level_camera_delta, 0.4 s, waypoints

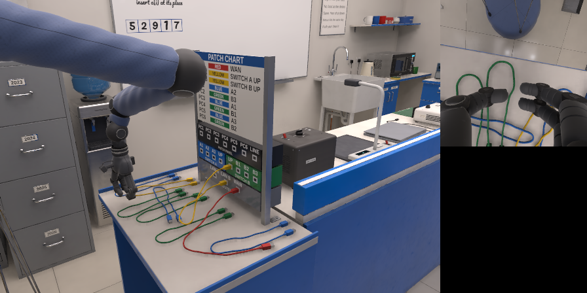R -379 610 1136, 1 100 0, -65 1 76, 18, tips 0 -21 159, 15 20 160, -15 20 160. Base. Camera 1464, -1 34 94, 100 2 0

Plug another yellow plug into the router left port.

R498551499501500501499t500500500i500500500m500500500
